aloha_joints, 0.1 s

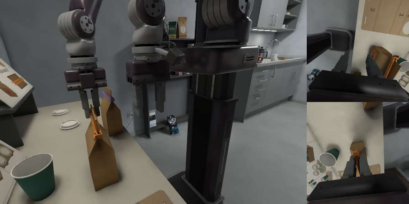R joints -34 45 17 84 2 32 -55, 437 64 965, 1 3 -100, -100 5 -1, 16. L joints -2 8 43 119 -1 9 -89, 310 180 984, 1 0 -100, 100 -4 1, 50. Torso joints 816. Base. Camera 474 491 1127, -46 -82 -33, -87 50 -3
[-0.042, 0.139, 0.753, 2.078, -0.021, 0.163, -1.550, 0.53, -0.585, 0.788, 0.292, 1.474, 0.028, 0.563, -0.960, 0.17, 0.816, 0.000, 0.000, 0.000]

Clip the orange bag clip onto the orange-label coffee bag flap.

[-0.042, 0.138, 0.752, 2.079, -0.020, 0.164, -1.550, 0.53, -0.592, 0.805, 0.291, 1.462, -0.001, 0.574, -0.929, 0.09, 0.815, 0.000, 0.000, 0.000]
